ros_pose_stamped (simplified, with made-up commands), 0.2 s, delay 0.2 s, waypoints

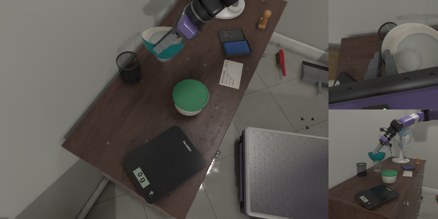R 899 -113 197, 63 11 -77, -10 -97 -23, 10. Camera 819 355 714, 6 -45 -89, -99 -15 1
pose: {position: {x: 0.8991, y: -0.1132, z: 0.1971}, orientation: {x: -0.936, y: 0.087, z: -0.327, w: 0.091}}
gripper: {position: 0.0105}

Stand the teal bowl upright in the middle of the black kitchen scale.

pose: {position: {x: 0.8818, y: -0.0653, z: 0.1971}, orientation: {x: -0.936, y: 0.086, z: -0.328, w: 0.090}}
gripper: {position: 0.0000}
